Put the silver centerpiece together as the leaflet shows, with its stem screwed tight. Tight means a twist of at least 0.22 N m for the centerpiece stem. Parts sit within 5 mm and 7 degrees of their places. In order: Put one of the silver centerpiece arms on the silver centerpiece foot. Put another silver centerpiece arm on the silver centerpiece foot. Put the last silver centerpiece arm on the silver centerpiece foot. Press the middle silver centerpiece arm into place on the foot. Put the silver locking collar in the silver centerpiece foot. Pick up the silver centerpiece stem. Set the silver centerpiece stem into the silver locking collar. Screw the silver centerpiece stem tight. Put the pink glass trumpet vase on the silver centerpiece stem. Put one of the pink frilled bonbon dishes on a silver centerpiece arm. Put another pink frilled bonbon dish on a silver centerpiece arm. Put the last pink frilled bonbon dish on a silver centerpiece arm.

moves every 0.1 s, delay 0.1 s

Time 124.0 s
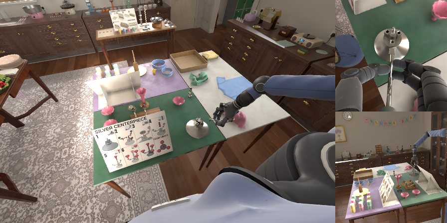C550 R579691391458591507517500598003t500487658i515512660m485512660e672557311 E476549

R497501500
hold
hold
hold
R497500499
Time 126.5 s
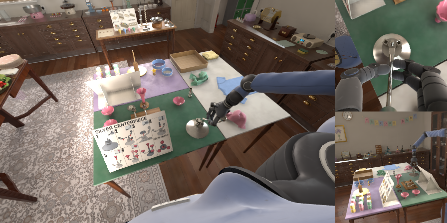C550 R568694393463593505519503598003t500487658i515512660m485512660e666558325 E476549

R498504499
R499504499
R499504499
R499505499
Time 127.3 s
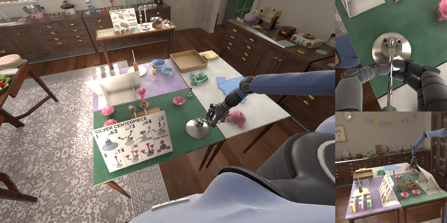C550 R568696393463593505519503598003t500487658i515512660m485512661e665558325 E476549

hold
hold
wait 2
R499499498499500499500
R499498498498501498500
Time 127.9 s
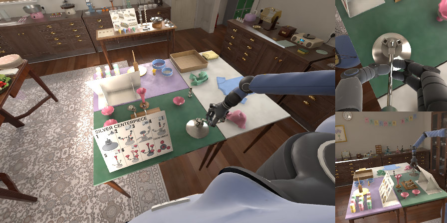C550 R568696393463593504519503598003t500487658i515512660m485512660e665558326 E476549

R499499499498501498500
R498501499
R499503499500500499500
R499505498
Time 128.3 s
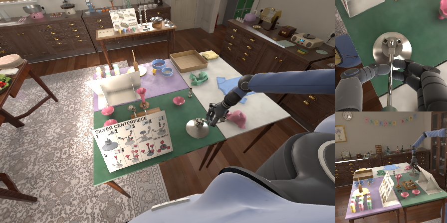C550 R568696393465594503520504598003t500487658i515512660m485512660e664558327 E476549

R499506498
R499505498
R499505498
R499506499
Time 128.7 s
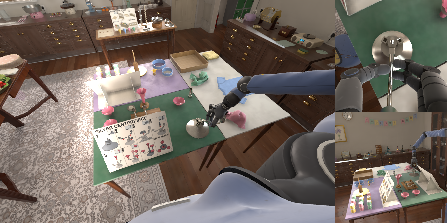C550 R568699392465594503520504598003t500487658i515512660m485512660e664558328 E476549

R499506499
R499505498
R499504498
hold
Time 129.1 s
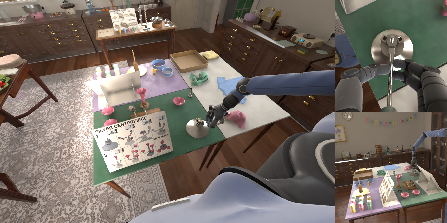C550 R568701392465594503520504598003t500487658i515512660m485512660e663559329 E476549

hold
Rt500512493i500491496m500488492
Rt500504498i500497499m500496498
R499500499t500499500i500501500m500501500
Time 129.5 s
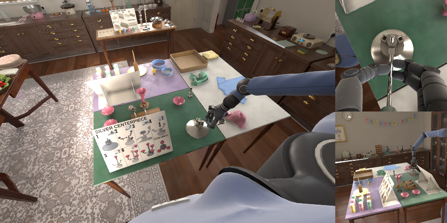C550 R568701392465594503520504598003t500486659i515512660m485512660e663559329 E476549

Rt500498500i500502500m500503500
R498499499t500496499i500504500m500504500
Rt500495500i500505500m500505500
Rt500488500i500513500m500512500
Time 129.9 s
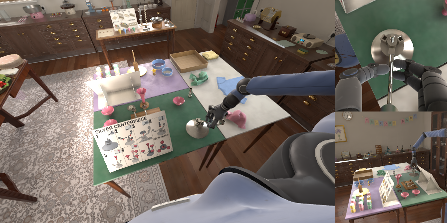C550 R568701392465594503520504598010t500483658i515515660m485516661e663559329 E476549

Rt500486502i500514500m500514500
Ri500512500
Rt500494501
hold
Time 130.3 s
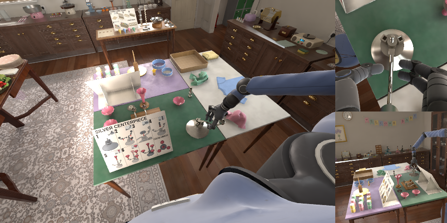C550 R568701392465594503520504598036t500470660i515529660m485529661e663559329 E476549

Rt500499499
Rt500500499
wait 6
R499500498
hold
hold
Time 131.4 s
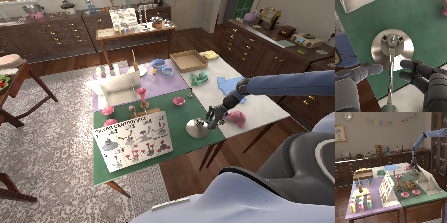C550 R568701392465594503520504598038t500469659i515530660m485529661e663559329 E476549

R499499499
R500492499
R499483499500498500500
R489473502501492498500
R475467507502486496500
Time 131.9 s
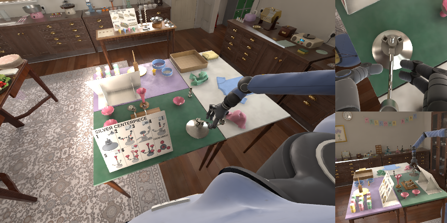C550 R568696392465594503517504598038t500469659i515530660m485529661e664558328 E476549

R457474511502478494500
R444485514501472493500
R440492516501471493500
R442496515500472494500e450499556
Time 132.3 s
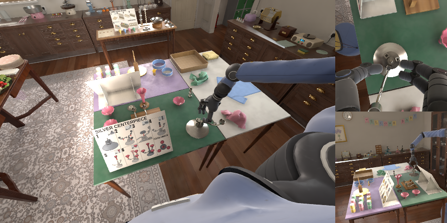C550 R550686398473596495482500598038t500469659i515530660m485530661e648558349 E476549

R444497513500472495500
R446498512499472496500
R446500511498473496500
R447501512498473497500e442498539
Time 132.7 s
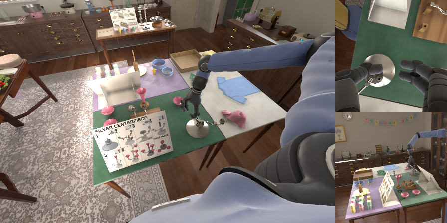C550 R527685403484598485443503582038t500469659i515530660m485530661e621556373 E476549

R447501512498473498500e442497533
R448502512497474499500e442501529
R449504512496474499500e439502525
R450505511496474500500e439501521
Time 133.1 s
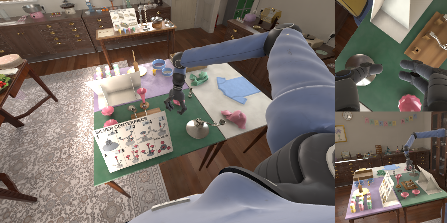C550 R504686409494597476415508552038t500469659i515530660m485530661e590555388 E476549

R450503511496475501500e439501518
R452506510495476501500e437503514
R453508510495477501500e436505510
R455508510495478502500e438505506
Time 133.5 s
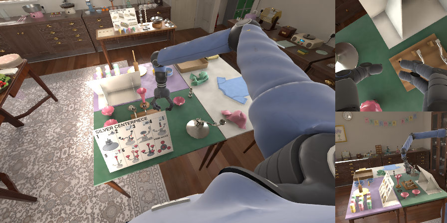C550 R483688414504594467402509515038t500469659i515530660m485530661e557555395 E476549

R457508509494479503500
R458512508494480503500
R460515507494480503500
R464518504495482502500
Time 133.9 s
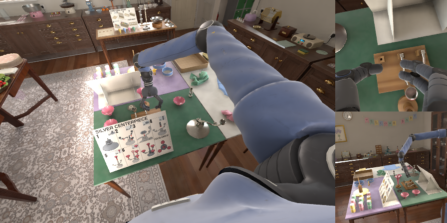C550 R465693419511591460402504482038t500469659i515530660m485530661e525560394 E476549

R475518500497487502500
R488517495498493501500
R497510495
hold
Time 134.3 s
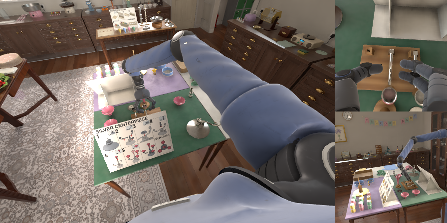C550 R457700418516589457406500466038t500469659i515530660m485530661e511565390 E476549

hold
hold
hold
R500509499t500505500i500495500m500494500
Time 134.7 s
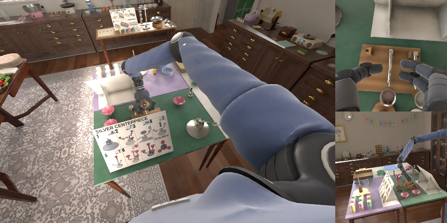C550 R456700419516589458406500466038t500469659i515530660m485530661e510565390 E476549

R501518498501500501500
R502525495i500495500
R503526493t500503500i500495500m500494500
R502523492i500495500m500494500
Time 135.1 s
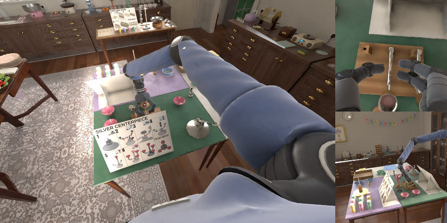C550 R457708418515589458406500466028t500474659i515525660m485524661e510572390 E476549

R502517493t500502500i500495500e509511500
R501509495t500503500i500495500m500494500e509505501
Rt500504500i500495500m500494500
Rt500504500i500495500m500494500
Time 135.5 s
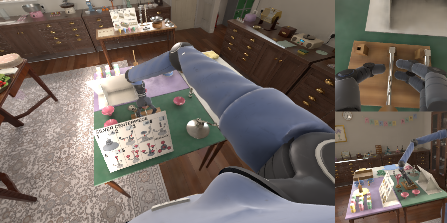C550 R458715415515590458406500466019t500476659i515519660m485518661e511575389 E476549

Rt500504500i500495500m500494500
Rt500504500i500495500m500494500
Rt500505500i500495500m500499500
Rt500505500i500495500m500500499
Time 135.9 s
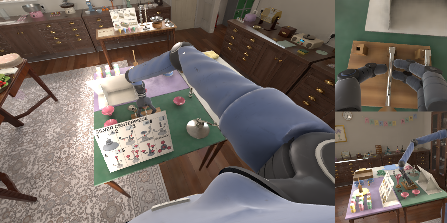C550 R458715416515590458406500466009t500481659i515513660m485512661e511574389 E476549

Rt500505500i500495500
Rt500503498i500497498m500494498
Rt500508493i500492494m500488494
Rt500514489i500486491m500484492
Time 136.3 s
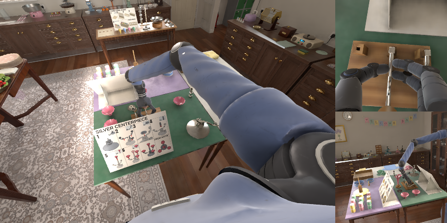C550 R458715416515590458406500466005t500484659i515512661m485511660e511574389 E476549

Rt500516489i500486491m500485491
Rt500516490i500485491m500485491
Rm500485492
hold
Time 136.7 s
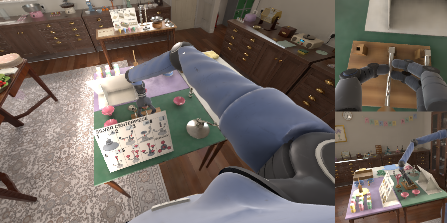C550 R458715416515590458406500466002t500485658i515511660m485510660e511574389 E476549

R501496498501501500500
R502489498502501501500
R503478498502500501500
R506469498
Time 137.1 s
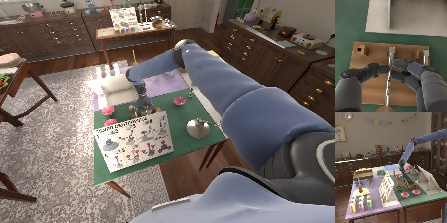C550 R459710415514591460406500467002t500485658i515511660m485509660e517570391 E476549

R520471499
R534478500
R546484501e553483507
R552487501
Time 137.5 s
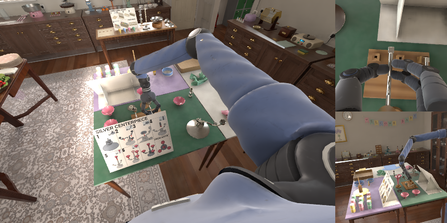C550 R473700416514591461406500467002t500485658i515510660m485510660e533561395 E476549

R556490500
R557491501
R559491501e557490498
R560491500e556489496
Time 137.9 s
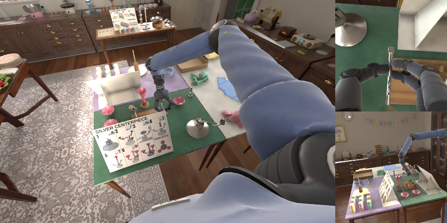C550 R498695416513591460406500467002t500485658i515510660m485509660e556554395 E476549

R559490500e555491494
R559491501
R557493501500501499500
R555495500e545495489
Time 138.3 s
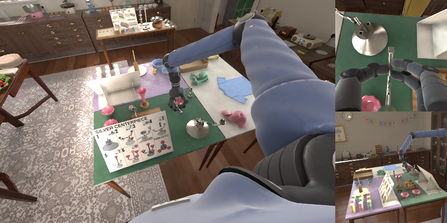C550 R524692417513591460405500468002t500485658i515510660m485509660e578550391 E476549

R550497500e538497489
R544501501e533500491
R531506500
R517509499
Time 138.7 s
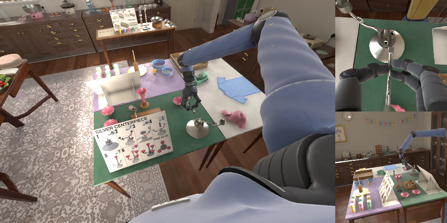C550 R543693418513591460405499468002t500485658i515510660m485509660e590548388 E476549

R506505499
hold
hold
R499500499
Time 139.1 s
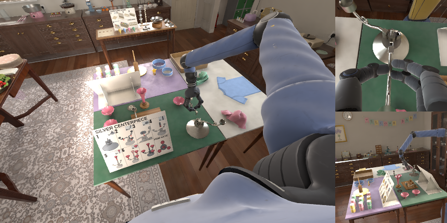C550 R545694418514591460405500468002t500485658i515510660m485509660e591548388 E476549

hold
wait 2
R499500497501500500500
R500500495
R501499494502500500500
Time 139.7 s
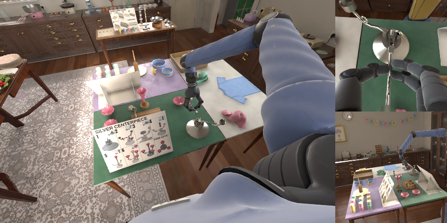C550 R546694418514591460405500468002t500485658i515510660m485509660e591548387 E476549

R501499494
R501500493
R501500493501500500500
R501500493502500500500
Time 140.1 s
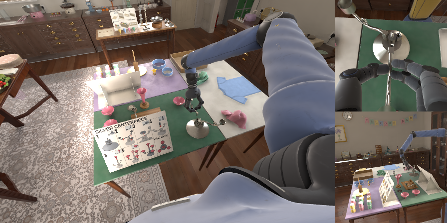C550 R546694415514591462405501468002t500485658i515510660m485509660e594548386 E476549

R501500493
R501500494502500500500
R501500494
R501500493
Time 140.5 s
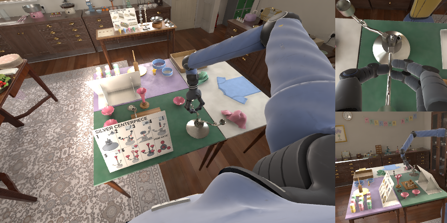C550 R547695413514592464405502468002t500485658i515510660m485509660e597548385 E476549

R501500493502501500500
R501501494
R500502495m500484491
R499503497
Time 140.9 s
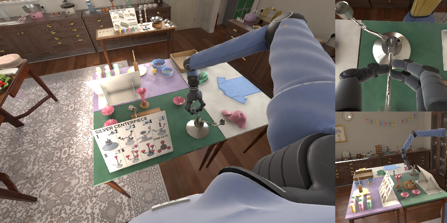C550 R548695411513593466405502469002t500485658i515510660m485509660e600548384 E476549

R499504498
R499504498
R499504498
R499505499501500500500
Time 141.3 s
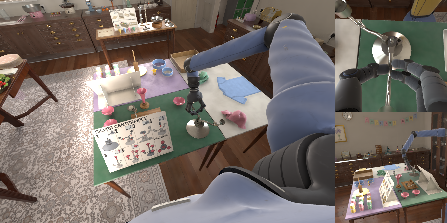C550 R548697411513593466405502469002t500485658i515510660m485509661e600549384 E476549

R499505499
R500506498
R500507498
R499497499i500487493m500484489
